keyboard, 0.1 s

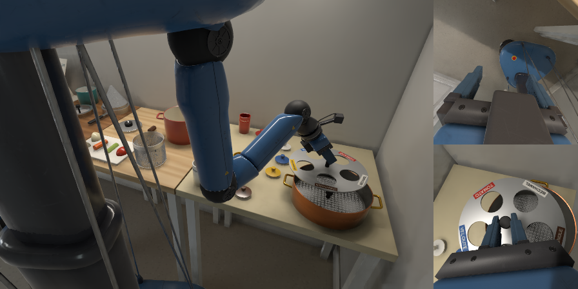R 384 474 678, 64 77 6, 9 0 -100, 23. L -484 564 633, 0 100 0, 100 0 -5, 94. Base. Camera 627, 0 53 85, 100 -1 0

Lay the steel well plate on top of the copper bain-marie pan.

R> d1 f1 s6 x10
